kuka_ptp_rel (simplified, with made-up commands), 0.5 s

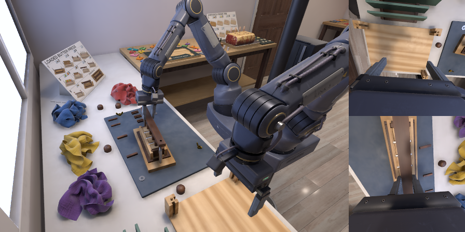R joints 5 29 12 103 -37 50 -54, 480 -208 954, 12 -1 -99, 99 -12 12, 27. L joints -1 19 -7 87 -18 73 0, 471 310 1065, 0 0 -100, 0 -100 0, 110. Torso joints 528. Base. Camera 743 493 1486, -40 -71 -58, -88 48 2

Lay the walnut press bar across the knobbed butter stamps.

R: PTP_REL {A1 0.43, A2 1.27, A3 0.01, A4 -1.11, A5 0.43, A6 0.60, A7 -0.70}
R: GRIP(0.0)
